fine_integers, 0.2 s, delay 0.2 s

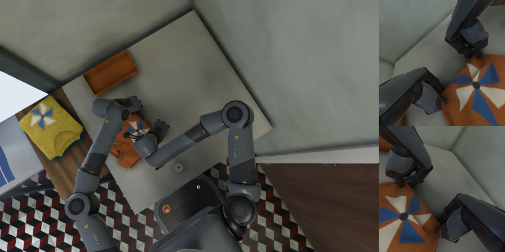R 485 -112 804, -8 16 -98, 43 -89 -18, 1, tips 16 32 124, 24 50 125, 6 50 126, -13 47 121. L 621 -74 802, 1 17 -98, 5 98 18, 1, tips 17 -41 122, 24 -58 125, 6 -58 125, -13 -50 121. Base. Camera 295 -159 2049, 11 -7 -99, -56 -83 0
48463,-11177,80386,-28927,-6603,628,92,1627,3236,12356,2370,4976,12465,560,4980,12558,-1259,4736,12124,62105,-7447,80211,761,31199,2752,54,1689,-4086,12179,2444,-5772,12521,560,-5808,12548,-1280,-4968,12130,0,0,0

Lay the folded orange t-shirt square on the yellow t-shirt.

48084,-10095,83074,-29124,-6626,653,7,2244,7384,10231,2170,2476,11165,560,3554,11756,-1219,4808,12042,61719,-6289,82934,759,31197,2576,0,2207,-7400,10343,2249,-3319,11344,560,-4266,11841,-1292,-5004,12131,2,0,1
